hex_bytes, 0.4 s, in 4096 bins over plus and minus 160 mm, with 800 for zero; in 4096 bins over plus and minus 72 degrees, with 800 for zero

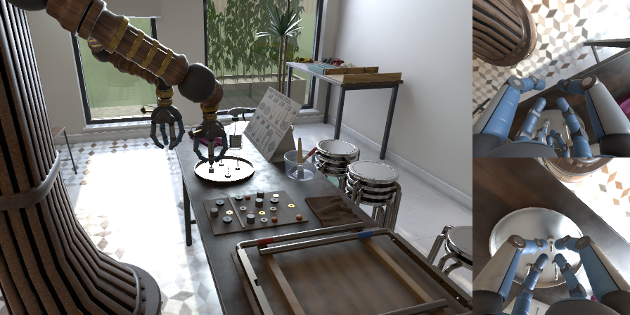R -105 616 1384, 0 100 0, -10 0 99, 27, tips 0 -23 178, 23 0 178, 0 23 178, -23 0 178. L -297 576 1454, 0 100 0, -50 0 87, 40, tips 0 30 179, 30 0 179, 0 -30 179, -30 0 179. Base. Camera 685, 0 40 92, 100 -1 0

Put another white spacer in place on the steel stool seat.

73A60A589806800860D46800800800800800800800800800800800800800800800800800800CAE800800800800800800800800800800800800800800800
